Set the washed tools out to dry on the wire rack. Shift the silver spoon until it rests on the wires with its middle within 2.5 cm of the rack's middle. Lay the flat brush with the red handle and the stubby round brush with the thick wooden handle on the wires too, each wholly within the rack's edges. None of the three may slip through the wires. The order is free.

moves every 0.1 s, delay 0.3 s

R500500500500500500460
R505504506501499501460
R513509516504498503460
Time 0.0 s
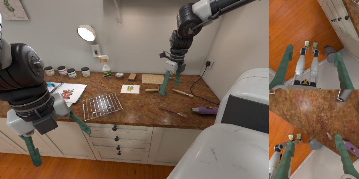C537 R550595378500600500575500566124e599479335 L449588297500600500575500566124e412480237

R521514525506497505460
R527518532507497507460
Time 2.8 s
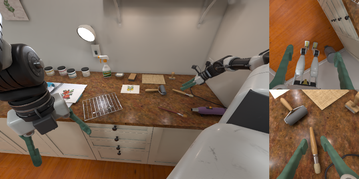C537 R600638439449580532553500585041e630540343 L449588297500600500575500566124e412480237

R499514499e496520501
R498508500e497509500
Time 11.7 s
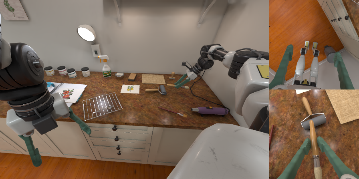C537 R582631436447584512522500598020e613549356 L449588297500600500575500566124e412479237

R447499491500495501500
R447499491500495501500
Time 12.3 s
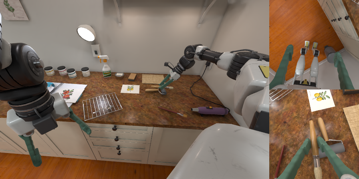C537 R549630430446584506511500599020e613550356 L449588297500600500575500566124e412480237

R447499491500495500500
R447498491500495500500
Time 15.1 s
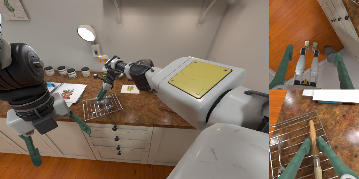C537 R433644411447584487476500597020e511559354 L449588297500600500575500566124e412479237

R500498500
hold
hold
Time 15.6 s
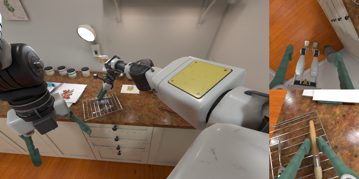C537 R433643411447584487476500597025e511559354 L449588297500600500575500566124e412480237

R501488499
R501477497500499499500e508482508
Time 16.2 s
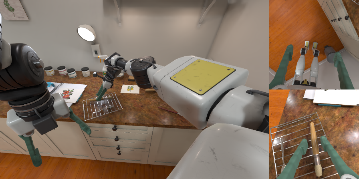C537 R433638410447584487475500597040e513555356 L449588297500600500575500566124e412480237

R511488472499495499500
R512489469500495499500
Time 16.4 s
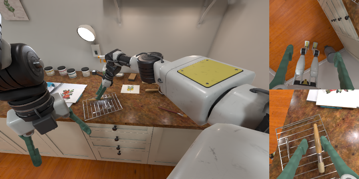C537 R434634407448584487474499597040e521552361 L449588297500600500575500566124e412480237

R513493468500495498500
R512495469499495498500
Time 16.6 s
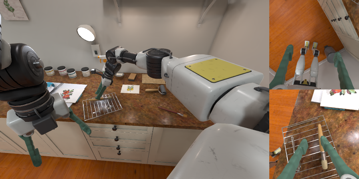C537 R436630403449585486472499596040e529550364 L449588297500600500575500566124e412480237

R510498472499495499500
R508499478500496499500
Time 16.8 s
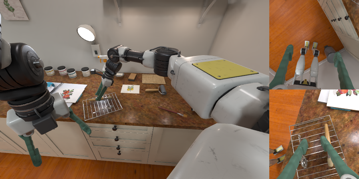C537 R439628396450585484468499595040e537549367 L449588297500600500575500566124e412479237

R504499488500497499500
R501499496
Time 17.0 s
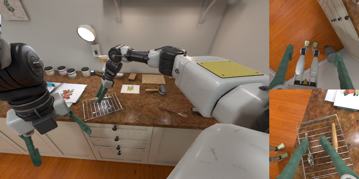C537 R441627390452586483465499594040e542550368 L449588297500600500575500566124e412480237

hold
R500500500499500500500
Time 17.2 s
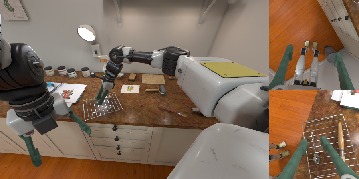C537 R443626384453587482463499593040e546550369 L449588297500600500575500566124e412480237

R500503500
R500512500500499500500
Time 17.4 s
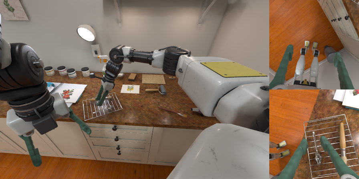C537 R444626384454587481461499592040e546550369 L449588297500600500575500566124e412480237

R499521500
R499526500500499500500
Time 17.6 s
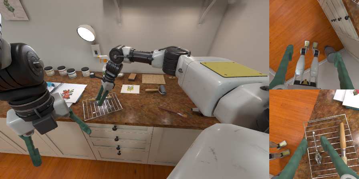C537 R444626383454587481461500592040e546550369 L449588297500600500575500566124e412479237

R500527500500499500500
R500524500
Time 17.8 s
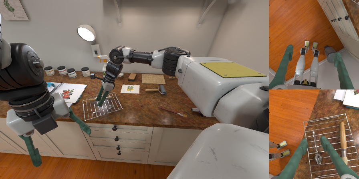C537 R444628384454587481461500592040e546551369 L449588297500600500575500566124e412479237

R500521500
R500517500
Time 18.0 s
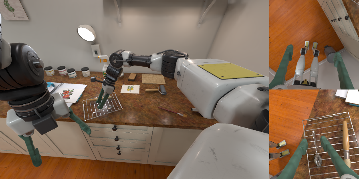C537 R443634383454587480460500592040e544554368 L449588297500600500575500566124e412479237

R500513500500499500500
R500506500
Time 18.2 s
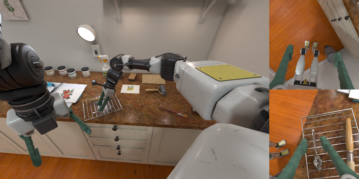C537 R443639383454587480459500591040e544557368 L449588297500600500575500566124e412479237

hold
hold
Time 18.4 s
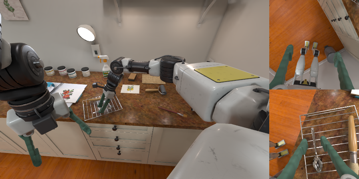C537 R443643383454587480459500591040e543559367 L449588297500600500575500566124e412479237

R500500500500500500460
R500500500
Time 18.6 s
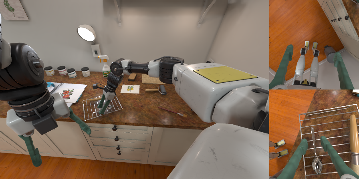C537 R443645383455587479459500591040e542560367 L449588297500600500575500566124e412479237

hold
hold
hold
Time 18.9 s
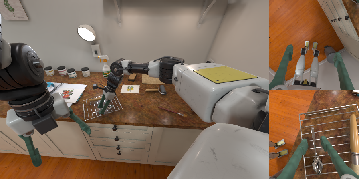C537 R443645383455587479459500591040e542560367 L449588297500600500575500566124e412479237

hold
hold
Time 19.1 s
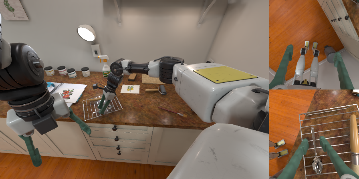C537 R443645383455587479459500591029e543560367 L449588297500600500575500566124e412479237

hold
hold
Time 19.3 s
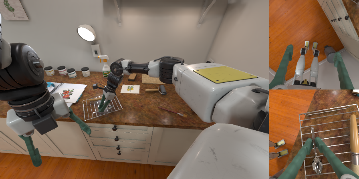C537 R443645383455587479459500591006e543560367 L449588297500600500575500566124e412479237

hold
R498487504
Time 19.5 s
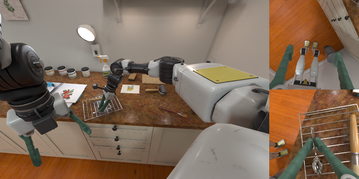C537 R443645383455587479459500591005e543560367 L449588297500600500575500566124e412479237

R496475509e495482501
R491478520
R487491528
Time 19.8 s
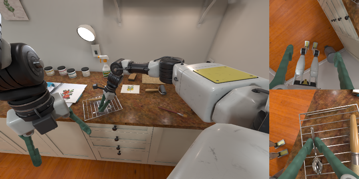C537 R443645383455587479459500591005e543560367 L449588297500600500575500566124e412479237

R487505526
R490514521e466499488
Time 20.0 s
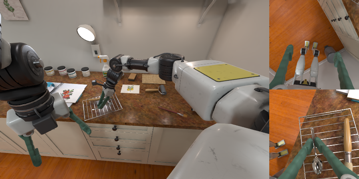C537 R442638386454586479459500591005e542556367 L449587297500600500575500566124e412479237

R494518512e479503491
R498515506e490506495
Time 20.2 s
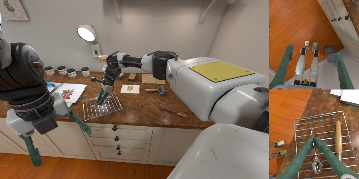C537 R439637393454586478458501591005e533553366 L449587297500600500575500566124e412479237

R500509501e498506498
Re501502499
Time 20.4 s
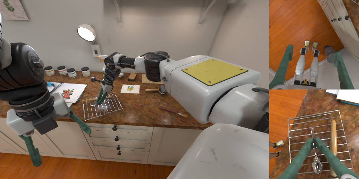C537 R438641396455586478458501591005e526553362 L449587296500600500575500566124e413479237

R500501500
hold
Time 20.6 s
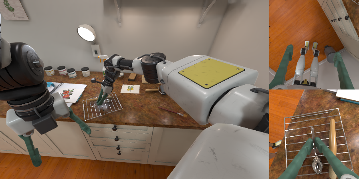C537 R437644397455587479458500591005e523554361 L449587297500600500575500566124e412479237

R500501500500500500534
R500498500
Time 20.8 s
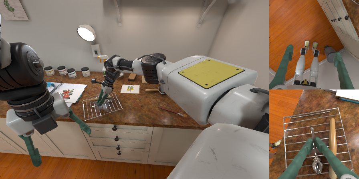C537 R437644397454587479459500591005e523555361 L449587297500600500575500566124e412480237

R500497500
hold
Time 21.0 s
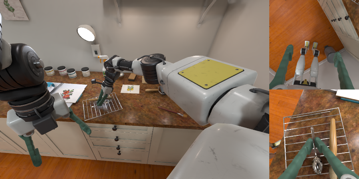C537 R437645397455587479459500591005e522555361 L449588297500600500575500566124e412480237

R500500500
hold
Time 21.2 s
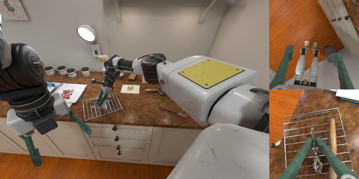C537 R437644397454587479459500591016e523555361 L449588297500600500575500566124e412480237

hold
R502486500
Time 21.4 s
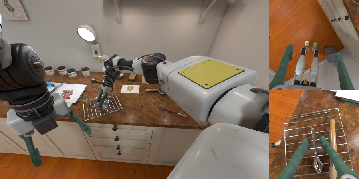C537 R437644397454587479459500591040e523555361 L449588297500600500575500566124e412480237

R505472499
R517469498501503499500
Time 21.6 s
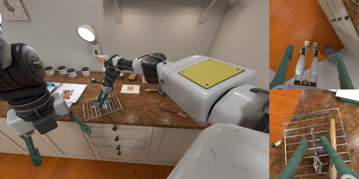C537 R437644397454587479459500591040e523555361 L449588297500600500575500566124e412480237

R529474497501505497500
R540480497501507496500
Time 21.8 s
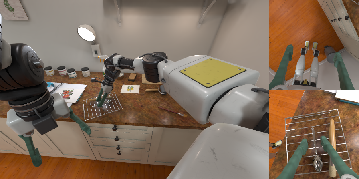C537 R438640397454587479459500591040e524553362 L449588297500600500575500566124e412480237

R547489496501509496500
R552497495501509496500
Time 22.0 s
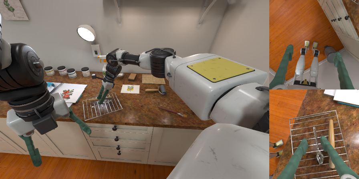C537 R442634397455587482462499592040e532550365 L449588297500600500575500566124e412480237

R554500495500509495500
R554501495500510495500
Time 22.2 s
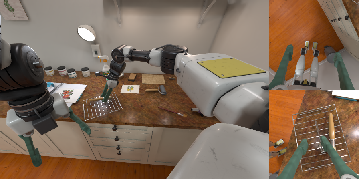C537 R451630396457589486467499594040e543548368 L449588297500600500575500566124e412480237

R554502494500510495500
R555502494500509494500
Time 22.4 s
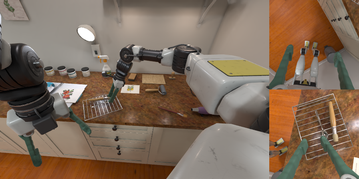C537 R463629395458590490474499597040e557548370 L449588297500600500575500566124e412480237

R555502494500509494500
R554501495499510495500
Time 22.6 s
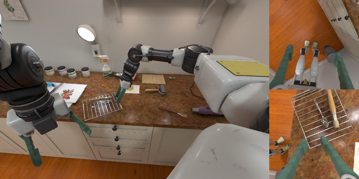C537 R475630394461592494482499598040e568548370 L449588297500600500575500566124e412480237

R555502495499510495500
R555502495499510494500
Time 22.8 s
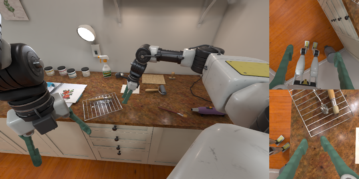C537 R487630393465594497489499599040e579548369 L449588297500600500575500566124e412480237

R554502494499510494500
R554501494499510494500
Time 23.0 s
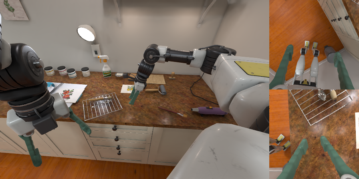C537 R499630392468595500497499600040e588548367 L449588297500600500575500566124e412480237

R554501494499509494500
R555502494498509495500
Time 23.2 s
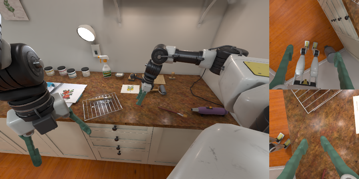C537 R511631391472596502505500600040e597548364 L449588297500600500575500566124e412480237

R555502494498510495500
R554501494498510494500
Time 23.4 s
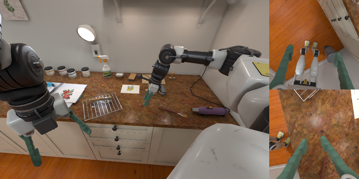C537 R523631389476597504513499599040e605547361 L449588297500600500575500566124e412480237

R552501495499510494500
R549502495498509495500
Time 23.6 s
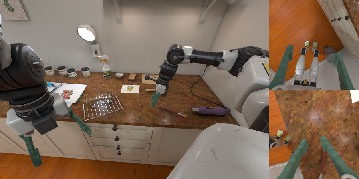C537 R535631388480598504520500598040e613546356 L449588297500600500575500566124e412480237

R544501495498508496500
R538501496499507496500
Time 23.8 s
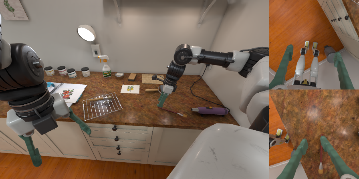C537 R547631387484599505527500596040e620546352 L449588297500600500575500566124e412480237

R533501497499506497500
R523501497499504498500
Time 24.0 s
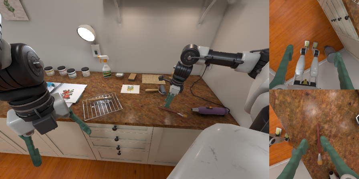C537 R557632386488599504534500594040e626545347 L449588297500600500575500566124e412480237

R510500498
hold
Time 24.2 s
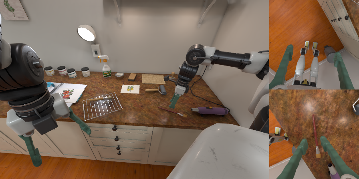C537 R565632385490599504539500592040e630544343 L449588297500600500575500566124e412480237

hold
R500511500
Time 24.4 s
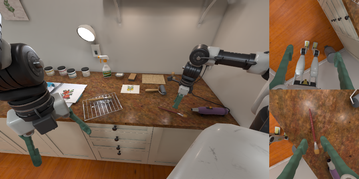C537 R569632384491600504541500591040e632544341 L449588297500600500575500566124e412480237

R501521500
R501526500
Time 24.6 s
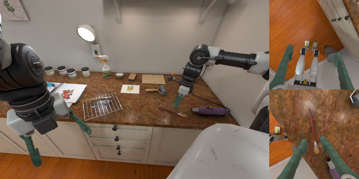C537 R569632384491600504541500591040e633544340 L449588297500600500575500566124e412480237

R501526500
R500523500500500500500
